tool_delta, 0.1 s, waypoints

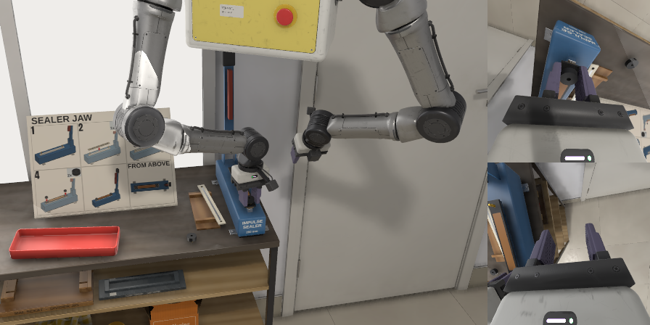R 204 807 1493, -14 81 57, 97 0 25, 53. L 40 873 1352, 0 100 0, -92 0 -40, 27. Base. Camera 979, 1 49 87, 100 -3 0

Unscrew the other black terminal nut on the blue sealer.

R501501500502500500500 L500499500500500471489 B500500500
